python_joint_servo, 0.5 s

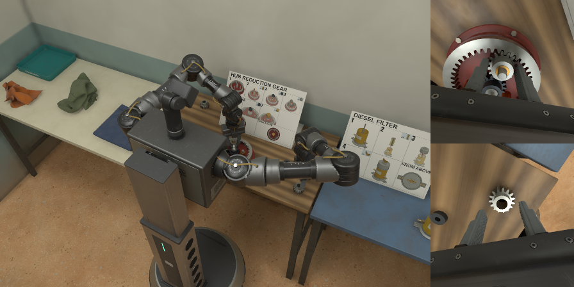R joints 112 68 -124 133 -74 -4 22, 357 -415 74, 1 0 -100, -77 -64 0, 54. L joints 101 -6 -112 102 -65 6 61, 424 -24 63, 0 0 -100, 69 -72 0, 44. Torso joints 734. Base. Camera -710 -721 1565, 54 39 -75, 52 -85 -6
right.servo_j([1.951, 1.184, -2.170, 2.320, -1.295, -0.069, 0.390])
right.gripper.move(0.054)
left.servo_j([1.768, -0.102, -1.951, 1.783, -1.139, 0.109, 1.063])
left.gripper.move(0.044)
torso.move(0.734)
base.move(0.000, 0.000, 0.000)

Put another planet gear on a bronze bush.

right.servo_j([1.848, 1.165, -2.187, 2.277, -1.222, -0.153, 0.349])
right.gripper.move(0.044)
left.servo_j([1.865, 0.020, -1.925, 1.877, -1.152, 0.176, 1.044])
left.gripper.move(0.054)
